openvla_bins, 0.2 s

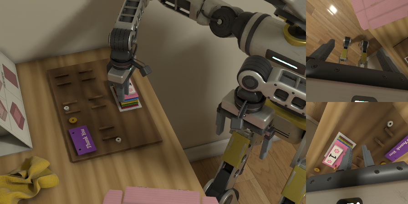R -92 -23 1576, -1 73 68, -34 64 -69, 26. L 210 93 1210, -1 73 68, -77 -44 46, 110. Base. Camera 1159, 1 -73 -68

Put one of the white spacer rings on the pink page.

124 161 110 128 180 176 60 128 128 128 128 128 128 255 128 128 128
